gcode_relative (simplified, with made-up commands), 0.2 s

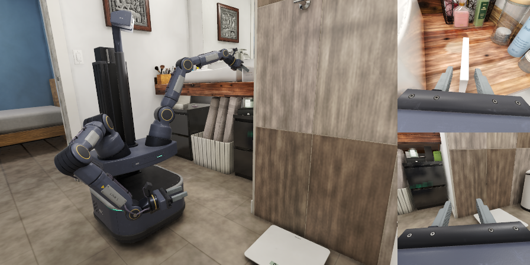R 460 -24 355, 31 95 9, 95 -31 0, 50. L 221 850 892, 29 81 -50, 94 -34 0, 44. Camera 1178 -605 853, -69 68 -24, 71 70 -5

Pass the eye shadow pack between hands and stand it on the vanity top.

T2 G91 G1 X-4.0 Y-12.1 Z16.5
